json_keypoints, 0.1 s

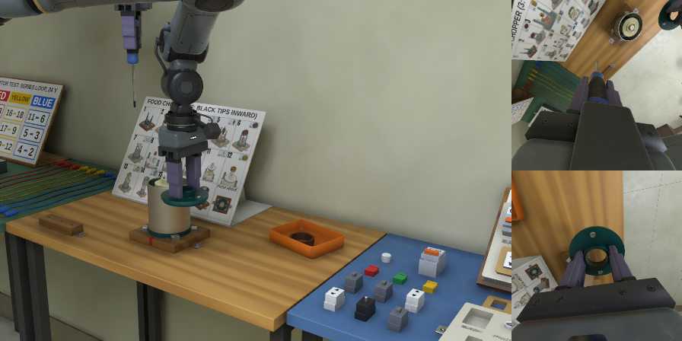R 402 -180 164, 1 0 -100, -93 -38 -1, 43. L 425 115 433, 0 0 -100, -63 -77 0, 30. Base. Camera -109 -1184 514, 54 80 -27, 83 -56 1
{"right": {"points": [400.8, -180.3, 284.3, 431.2, -168.3, 164.7, 372.9, -192.1, 164.0]}, "left": {"points": [425.3, 115.5, 553.2, 409.2, 96.1, 433.3, 440.7, 134.6, 433.2]}, "base": [0.0, 0.0, 0.000]}

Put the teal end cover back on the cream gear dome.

{"right": {"points": [410.3, -139.5, 312.3, 434.3, -130.0, 192.5, 388.2, -148.9, 192.2]}, "left": {"points": [425.4, 115.7, 553.8, 418.7, 107.6, 433.8, 431.6, 123.5, 433.7]}, "base": [-0.1, 0.1, 0.000]}
